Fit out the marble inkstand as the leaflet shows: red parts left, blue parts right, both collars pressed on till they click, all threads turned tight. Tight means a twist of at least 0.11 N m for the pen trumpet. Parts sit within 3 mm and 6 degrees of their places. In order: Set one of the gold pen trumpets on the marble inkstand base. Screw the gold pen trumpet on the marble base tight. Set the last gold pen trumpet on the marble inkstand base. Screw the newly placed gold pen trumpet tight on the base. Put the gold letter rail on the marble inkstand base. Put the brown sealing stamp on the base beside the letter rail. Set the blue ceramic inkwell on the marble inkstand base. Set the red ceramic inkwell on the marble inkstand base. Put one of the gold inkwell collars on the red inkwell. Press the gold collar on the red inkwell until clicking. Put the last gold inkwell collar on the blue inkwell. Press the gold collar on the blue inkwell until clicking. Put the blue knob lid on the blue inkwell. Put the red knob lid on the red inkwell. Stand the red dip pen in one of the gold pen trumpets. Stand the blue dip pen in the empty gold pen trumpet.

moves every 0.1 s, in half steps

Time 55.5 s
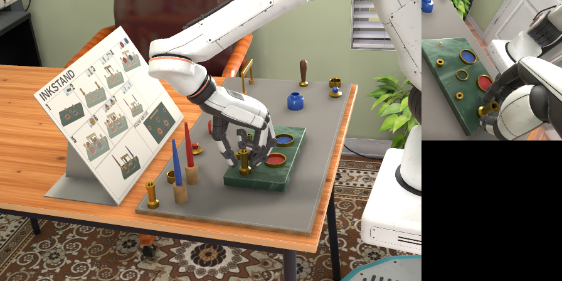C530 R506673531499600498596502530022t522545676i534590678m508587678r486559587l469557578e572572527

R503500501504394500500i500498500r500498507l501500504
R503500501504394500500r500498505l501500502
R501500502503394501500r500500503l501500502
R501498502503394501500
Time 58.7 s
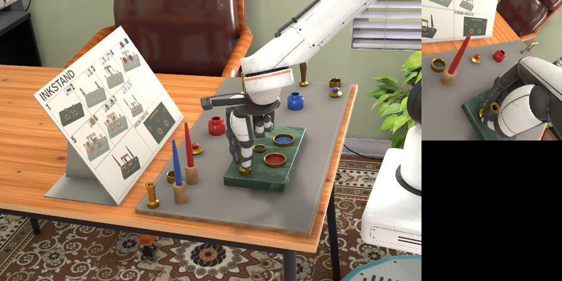C530 R506673531498600500490500600004t520552676i534576677m509580678r486558584l470558576e606562528

R500502500499606498500r499501496l500501497
R501502502498608497500t504522492m499486493l500501497
R501502502498608497500m498484492r499502498
R502502499497608499500
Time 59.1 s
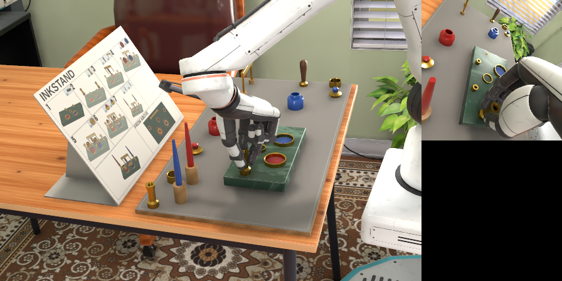C530 R505673531499600501567500575002t515554675i533573676m509581679r486559581l469559573e582567523

R502502499497608499500t509521493i498494498r500502499
R504502500497608499500
R503500498497608499500t512520493m499483491r500502499l500500499
R505500497496606500500
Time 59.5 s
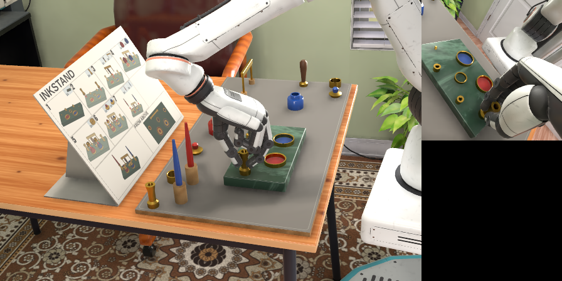C530 R505673532500600502600500501000t515555675i533571676m508582679r486561580l469559572e569573528

R505500497496592500500
R506500494497572502500t514519493m500480490
R505500493497542502500i499499499
Ri499500500m500482492
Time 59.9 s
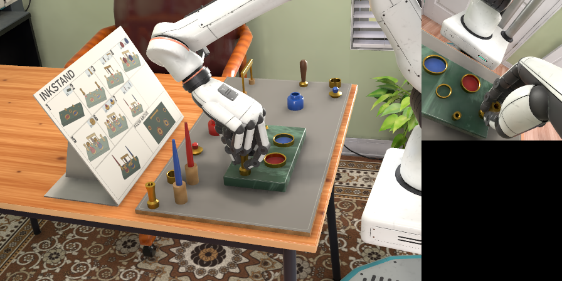C530 R505673532500600500591500459000t517555675i533569675m510583679r486561580l468559572e569573534

hold
Ri499501501m498481491
Rt509514495i499501500m498485493
Rt503505499i499500500m500495498
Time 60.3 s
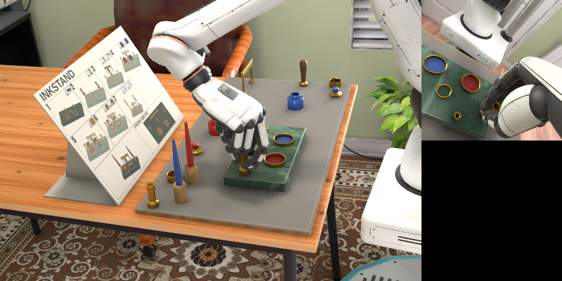C530 R505673533500600500591500459000t522556675i532569675m508583679r486561580l468559572e569573534

Rt496499500i500501500m501500500
Rt495498500i501502500m501501500
Rt497498500i501503500m501502500
Rt498498499i500504500
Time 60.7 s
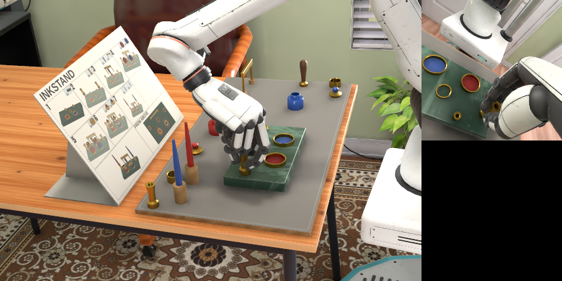C530 R505673532500600500591500458003t517553675i533569674m510586680r486561580l468559572e569573534

Rt500494500i502511502m500505500r500499502l500499502
Rt502488501i501521503m499509499r500500505
R503496489500496500500t503489502i502524503m499510498r500497508l501497507
R502480492501484502500t503493501i501526502m499505498r500498505l501499505
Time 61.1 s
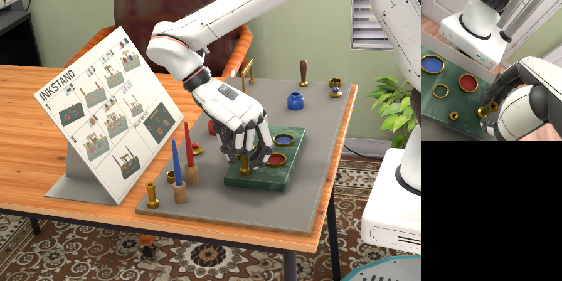C530 R506672531500600500592500461030t519542676i534590677m509596678r486559586l469556577e569573534

R502464499501470502500i499511501m500500499r500496506l502497505
R498450501500454500500t501498500i499501501r500498505l501499506
R496442500502442499500i499495501
R492438498502438499500m500499500r500500503
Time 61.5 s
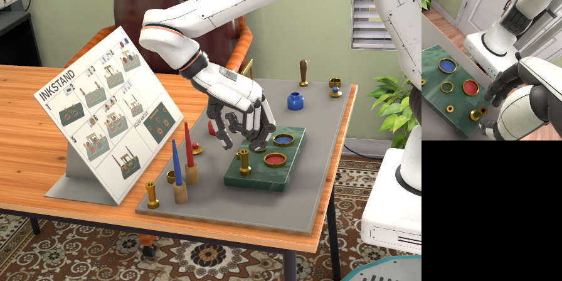C530 R505660530499600499600501496034t521539676i534595678m509595677r486557592l470555584e571572530

R488440495502436499500i500498500r500501502
R481442495502434499500
R474442494503432501500
R463444491503430501500
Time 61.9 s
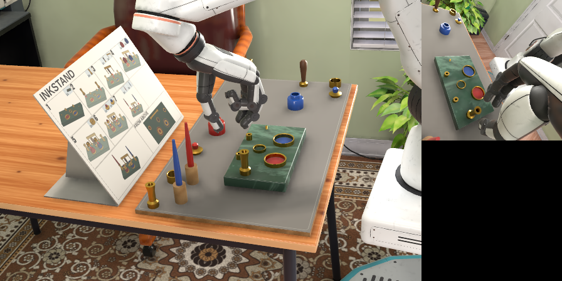C530 R499646529499600499590502544033t521539676i534594678m509594677r486557593l470555584e574571526

R454446487503426501500
R443456484504422500500
R435466481503420501500
R429478480503420501500
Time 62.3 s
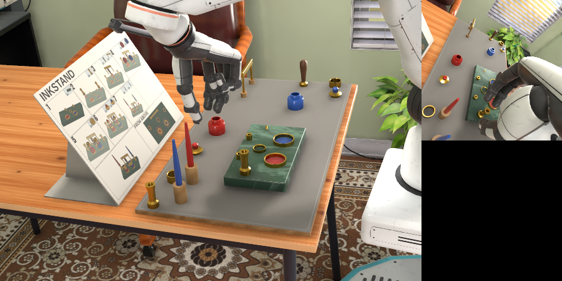C530 R486637525500600499551501586033t521539676i534594678m509594677r486557593l470555584e573571521

R427486479501420502500
R426498477501420502500
R428506478500422504500
R434518480498426505500
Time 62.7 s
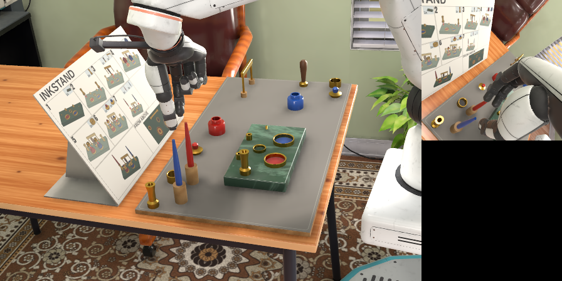C530 R470637519502600500495500600033t521539676i534594678m509594677r486557593l470555584e573572518

R440528483498428505500
R449538487499432507500
R459544488499434507500
R472550491498438505500
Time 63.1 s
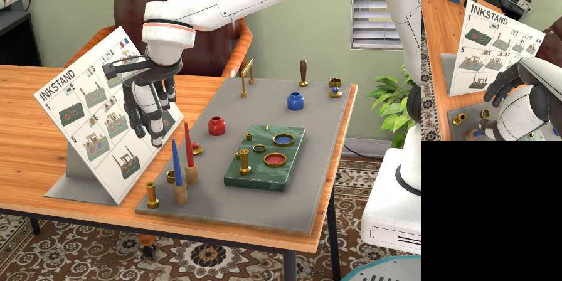C530 R459646516502600500447501585033t521539676i534594678m509594677r486557593l470555584e577570520

R480554493498440505500
R488558495498440505500
R492560498498440505500
R497552499498448505500
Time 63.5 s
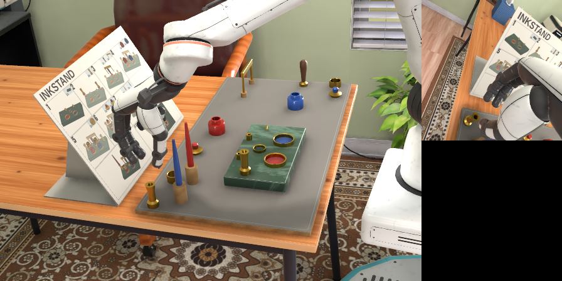C530 R456659515501600500416501554033t521539676i534594678m509594677r486557593l470555584e582567523

R501540502498458505500
R503524501497476504500
R503508501499492503500
hold
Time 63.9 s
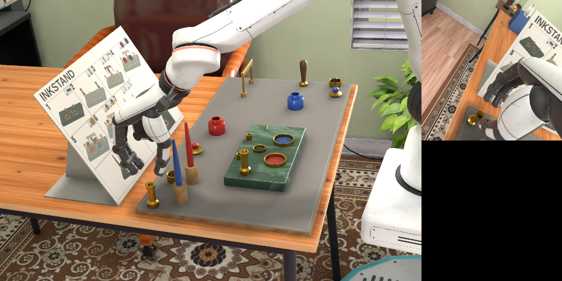C530 R455663515500600500409500541033t521539676i534594678m509594677r486557593l470555584e584567525

hold
hold
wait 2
R504502503
hold
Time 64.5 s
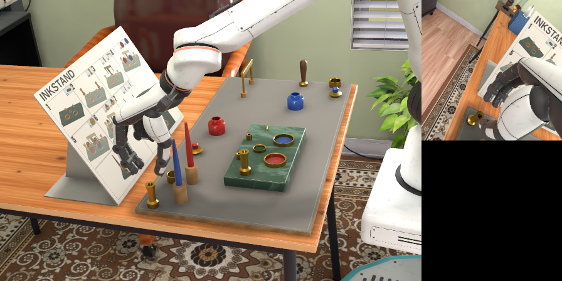C530 R456663515499600500409500541033t521539676i534594678m509594677r486557593l470555584e584567525

R503500501
hold
hold
R503514501
R503528501
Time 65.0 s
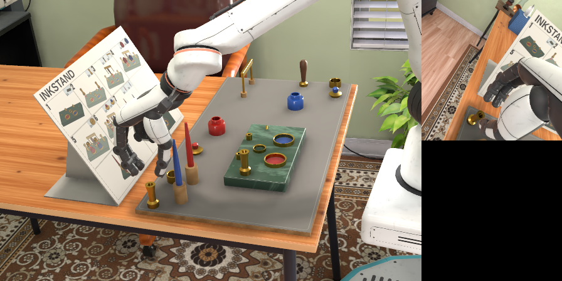C530 R456665515500600500409500541033t521539676i534594678m509594677r486557593l470555584e584567525

R503548501
R503560501
R503556501
R503540501
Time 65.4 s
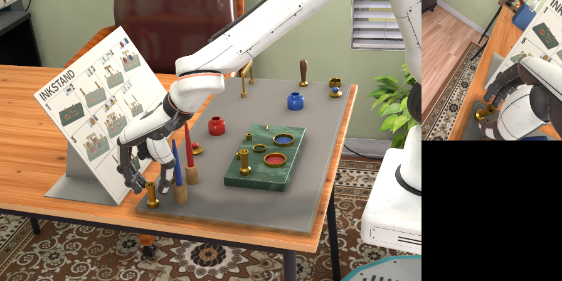C530 R456676515500600500409500541033t521539676i534594678m509594677r486557593l470555584e580568524

R503524501
R503518501
hold
hold
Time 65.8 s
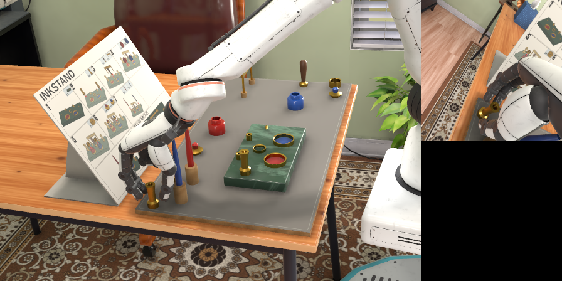C530 R456679515500600500409500541033t521539676i534594678m509594677r486557593l470555584e578569524

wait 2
Rt500502500i500497500m500498500
Rt500504500i500495500m500496500
hold
Rt500504500i500495500m500496500
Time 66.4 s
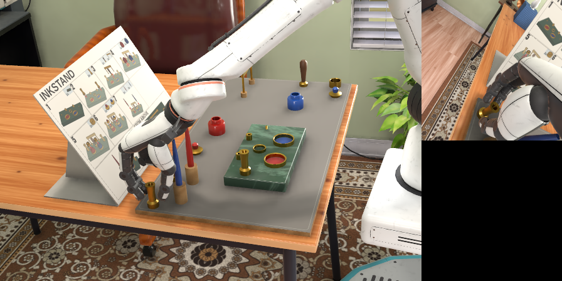C530 R456679515499600500409500541026t521542676i534590678m509591677r486557593l470555584e578569524

Rt500503500i500495500m500496500
Rt500503500i500495500m500496500
Rt500503500i500495500m500496500
Rt500504500i500495500m500496500
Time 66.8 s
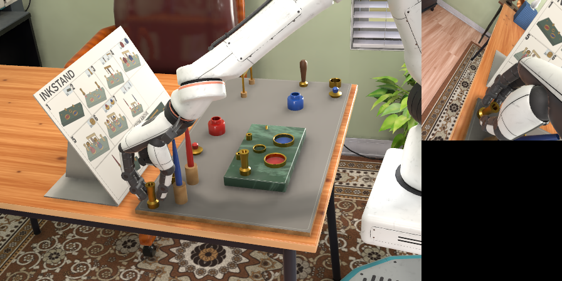C530 R456679515499600500409500541018t521546676i534584678m509586678r486557593l470555584e578569524

Rt500504500i500495500m500496500
Rt500504500i500495500m500496500
Rt500504500i500494500m500496500
Rt500504500i500496500m500496500
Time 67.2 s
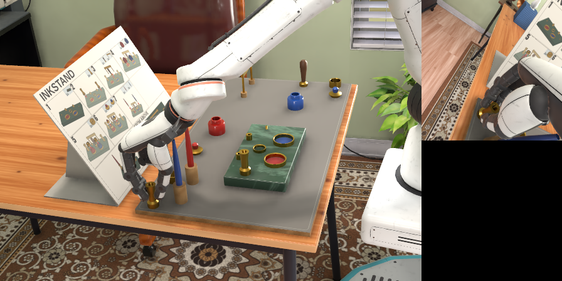C530 R456679515499600500409500541008t521550677i534578679m509581678r486557593l470555584e578569524

Rt500501500i499498499m500500499
Rt500505498i499498498m500499499r500500499l501500499
Rt501508497i499496498m500497498r500500496l501501496
Rt501510497
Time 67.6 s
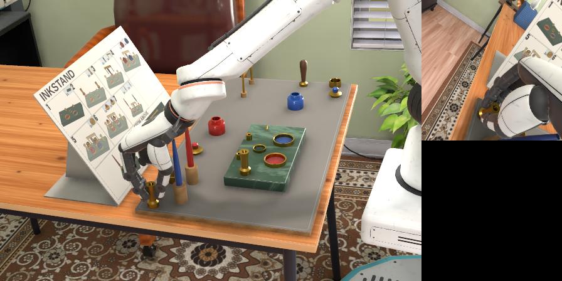C530 R456679515499600500409500541007t521551676i534578678m509581677r486557592l470556583e578569524

R501498502i499495499m500495499r500500496l501501496
R501480502t501508498m499495498r500500496l501501497
R503456501r500500496l501501497
R503424501r500501496l500501497
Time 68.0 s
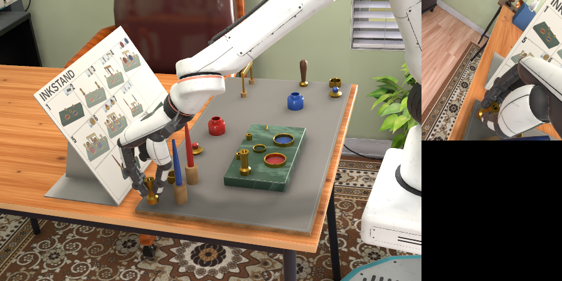C530 R456674515499600500409499541005t521552676i534577678m508580677r486557587l470557578e580568524

R503402501m500496498r500501496l500501497
R501388502
R502392503r499501496l500501497
R504398519499504498500
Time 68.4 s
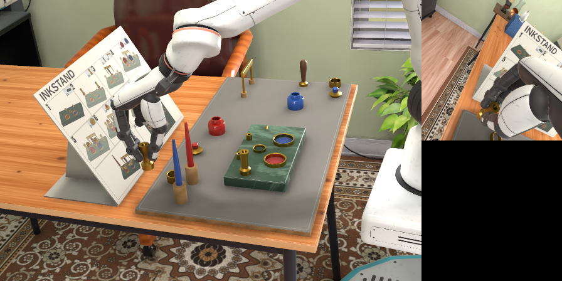C530 R456652515499600500409499541005t521552676i534577678m509580677r486558583l470558575e588565526

R508402539500510500500
R521428566500518500500r500502498l500501499
R532454585499524498500
R544476595499528498500
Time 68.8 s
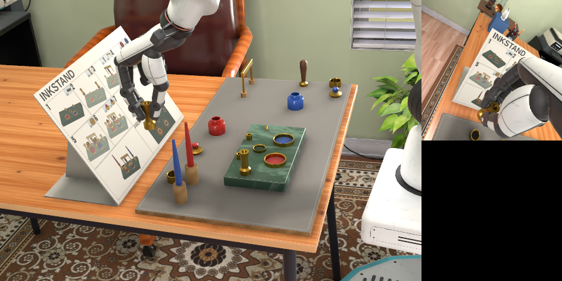C530 R459636528499600499415500552005t521552676i534577678m509580677r486560580l469560573e593564528

R558490596502528499500
R568502590502526499500
R574506584502526499500
R580510579503526498500
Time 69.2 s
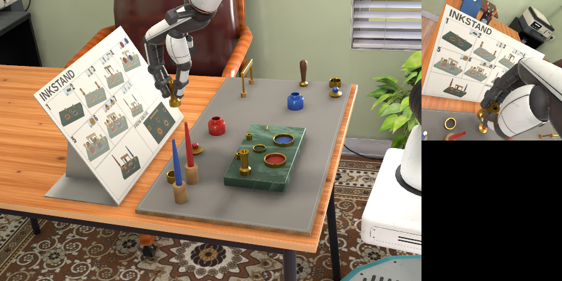C530 R473635548498600499427500568005t521552676i534577678m509580677r486560580l469560572e604562530

R587516573503524498500
R588520568501522497500
R591524564501522497500
R592530559503520496500
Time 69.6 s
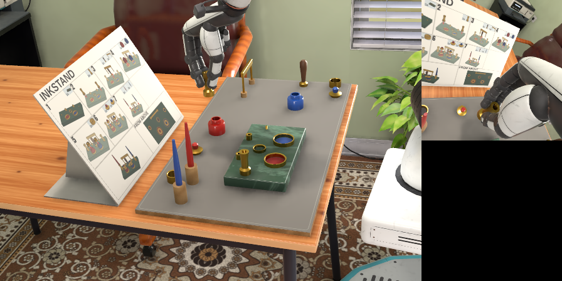C530 R491638563498600499440500580005t521552676i534577678m509580677r486560580l469560572e618562530

R592536554503518496500
R592546550503518496500
R590556546502516499500
R579568539502514499500
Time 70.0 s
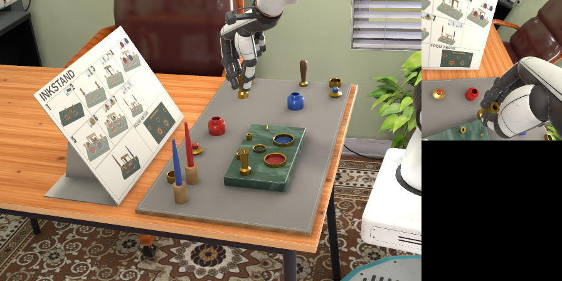C530 R510647574498600499450500587005t521552676i534577678m509580677r486560580l469560572e631564526

R569578533503512496500
R549582523503510496500
R527576512
R514560504
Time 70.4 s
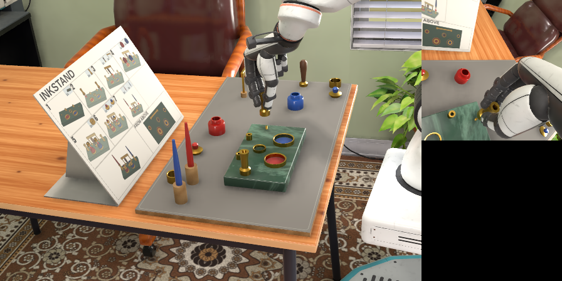C530 R521664579499600500456500590005t521552676i534577678m509580677r486560580l469560572e633565524

R504538500
R502518499
hold
hold
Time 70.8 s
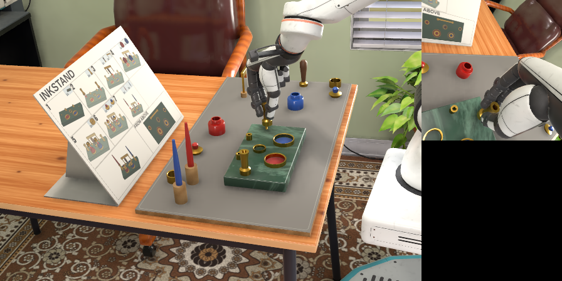C530 R522669579499600500456500590005t521552676i534577678m509580677r486560580l469560572e632564524

hold
hold
hold
R498502501
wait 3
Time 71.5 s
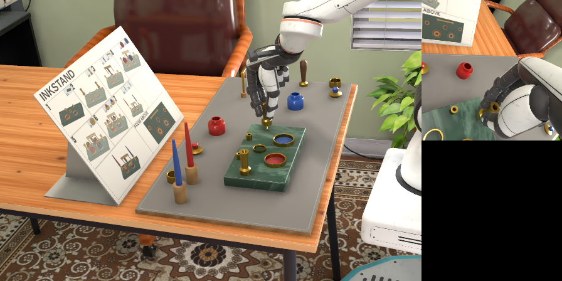C530 R522669579499600500456500590005t521552676i534577678m509580677r486560580l469560572e631564525

R500506500502500503500
R500510500505500504500
R500508500
R501506502
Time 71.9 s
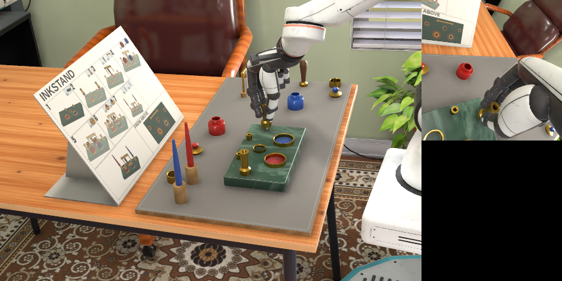C530 R521670579497600502456497590005t521552676i534577678m509580677r486560580l469560572e632564525

R501508502
R500510500
R500510500
R500508500
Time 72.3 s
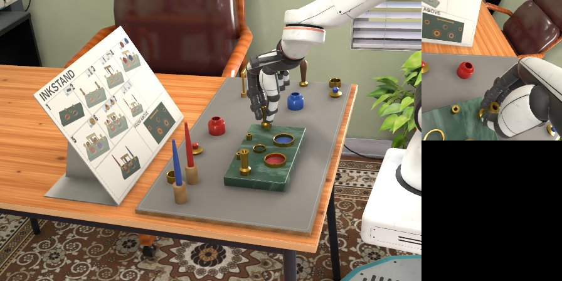C530 R521671579498600502456497590005t521552676i534577678m509580677r486560580l469560572e631564525

hold
hold
R500504500500524500500
R500504500498550501500
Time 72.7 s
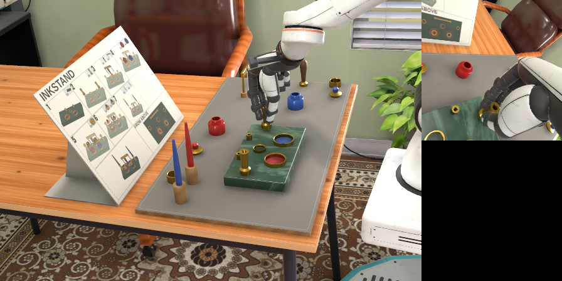C530 R521672579497600502463497593005t521552676i534576678m509581677r486560580l469560572e629564526

R501504502497568499500
R501504502496580497500
R499506503496592497500
R501506502496600497500
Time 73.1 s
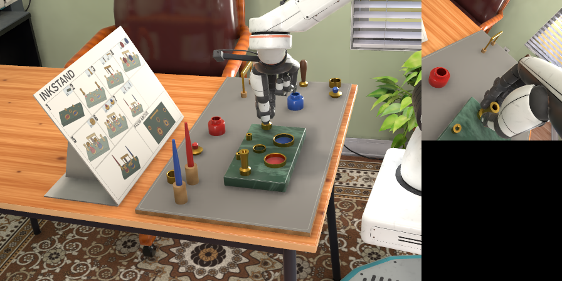C530 R521672579497600501522499598005t521552676i534576678m509581677r486560580l469560572e611562531

R501506502496602497500
R501506502496604497500
R503506501496606497500
R503504501496606497500
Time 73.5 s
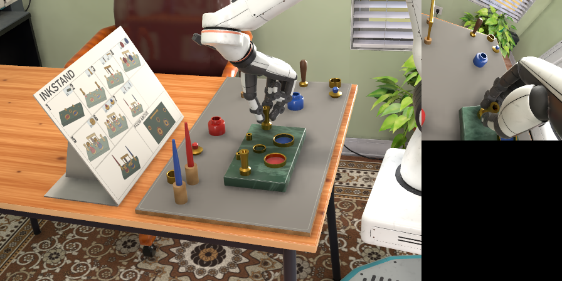C530 R521672580498600501584501554005t521552676i534576678m509580677r486560580l469560572e588565536

R502504499496606497500
R502506499497608499500
R502504499497606499500
R502504499496604500500
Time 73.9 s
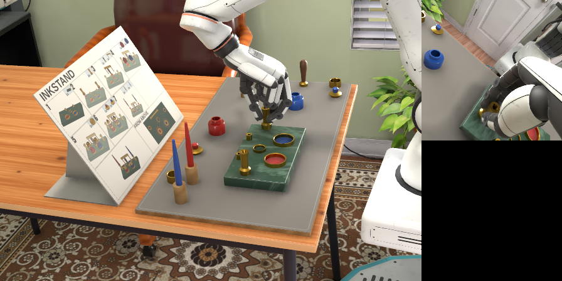C530 R521672580500600502597501476005t521552676i534576678m509581677r486560580l469560572e576571545

R502504499497602502500t503508498i498495498r499501499
R501504497497596502500
R501504497497582502500
R501502497497566504500
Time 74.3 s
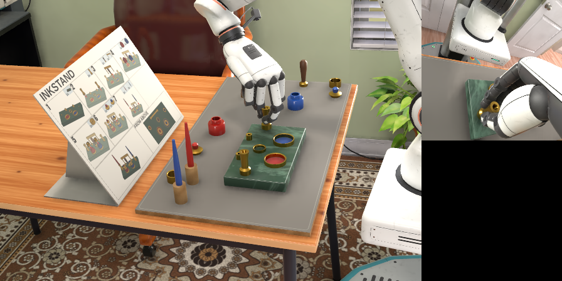C530 R521672580501600501557500418005t522552676i534577678m509580677r485561579l469560572e578572552

R501502497499536503500
R501504497499512503500
hold
hold
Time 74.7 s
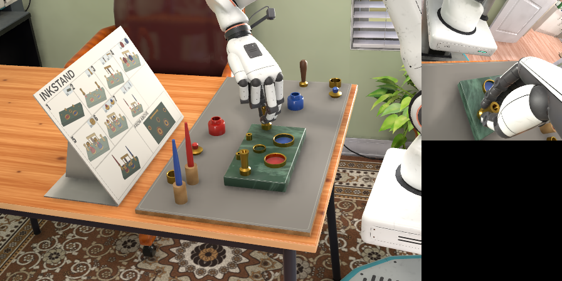C530 R522672580500600500543500410005t522552676i534577678m509580677r485561579l469560572e581571553

Rt500507498i499496499m500498500
Rt500502500i500499500m500499500
Rt500499500i500501500m500501500
R499504498500494500500t500499500i500501500
R499504498500472500500t500498500i500502500m500502500
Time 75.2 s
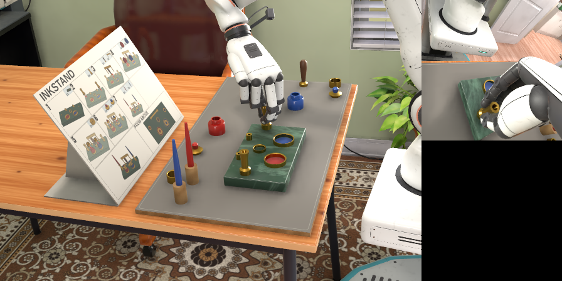C530 R522672580500600500546500411008t522550677i534579679m509581677r485561579l469560572e580571553

R499504498501446502500t500498500i500502500m500503500
R501502497501424502500t500494500i500508500m500506500r500499502l500499502
R501502497500410500500t500496500i500510499l500500504
R499502498501402497500i499509499r500497509l500498505
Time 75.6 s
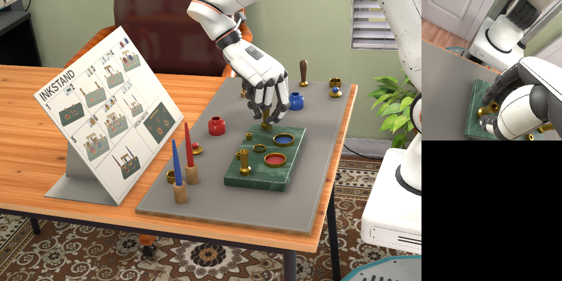C530 R521672580498600499588501452021t522545677i534587678m509586677r485560581l468559575e577571549

R500502500501396497500i500503500m500502501r500498506l501497508
R502502499502394499500i500499500
R502500499502392499500r500500503l501499503
R502500499503394498500l501500502
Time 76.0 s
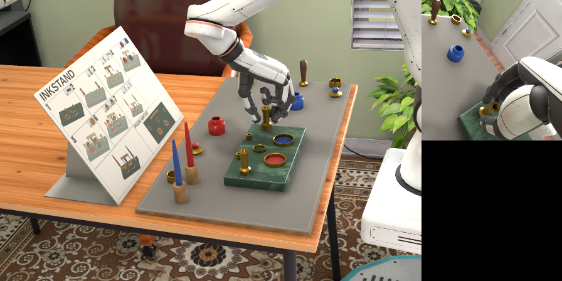C530 R521672580499600499595502530022t522545677i534588678m509588678r486558588l469556582e581568540

R502500499503394498500r500500503l501500502
R502500499503394501500r500500503
R503498501503394501500r500500503l501499502
R504498500503394501500r500500503
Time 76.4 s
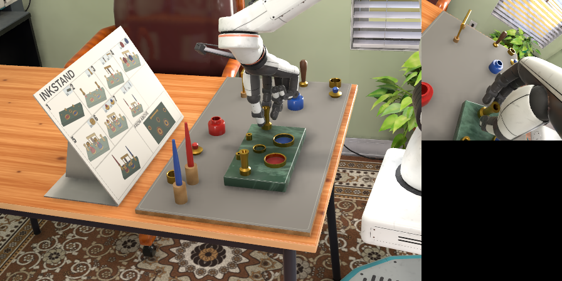C530 R521672580500600499545501589022t522545677i534588678m509588678r486557592l470556584e599563533

R503500498503398501500
R502500499503404501500
R503500501501410502500
R503500501501422502500
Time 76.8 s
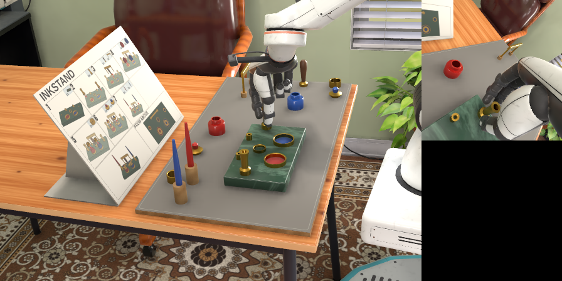C530 R522673579500600499477501597022t522545677i534588678m509588678r486557593l470555585e621563528

R503498501502440503500
R503498501504466503500
hold
R500502500501498502500
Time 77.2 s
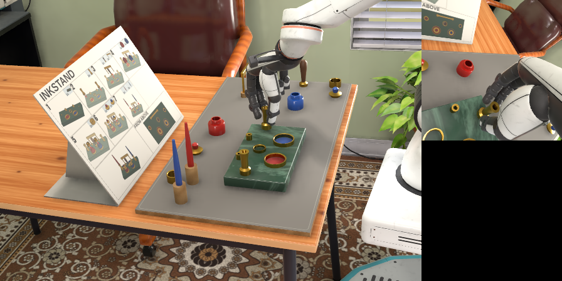C530 R522672579499600500457499590022t522545677i534588678m509588678r486557593l470555585e630564525

hold
hold
Rt500503500i500498500m500497500
Rt500506500i500496500m500495500
Ri500496500m500495500
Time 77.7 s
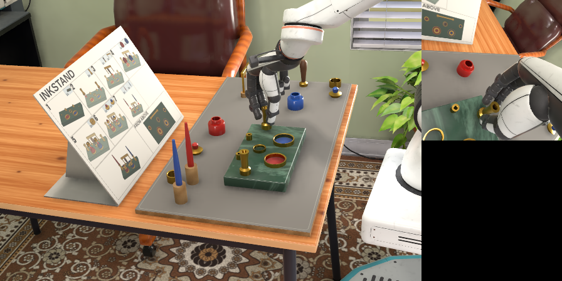C530 R522672579499600500457499590015t522549677i534585678m509584678r486557593l470555585e630564525

Rt499505500i500496500m500495500
Rt499505500i500496500m500495500
Rt499500500i500496500m500495500
Ri500495500m500499499
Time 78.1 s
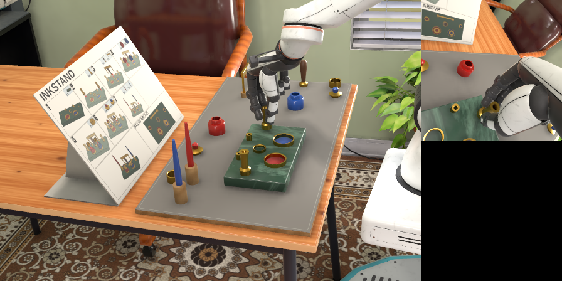C530 R522672579499600500457499590009t521550677i534581678m509580679r486557593l470555585e630564525

Ri500495500m500500499
Ri500497500
R500502500t501506498i499500499m500496499l500500499
Rt501508498i499500499m500495499r500500496l501500497
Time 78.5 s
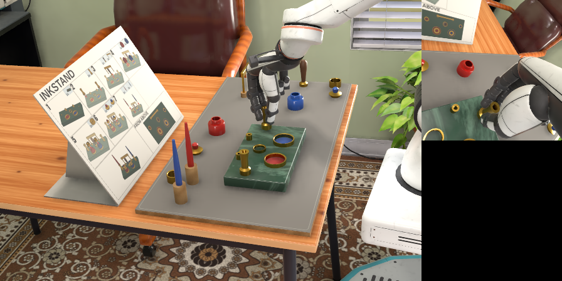C530 R522672580499600500457499590007t521551677i534579678m509580678r486557593l470555584e630564525

Rm500496499l501500496
R500502500500504500500i499498499r500500496l501501496
R500502500500524500500t500508498i499497499m500496498r500500496l501501496
R500502500500546500500r500501496l501501496
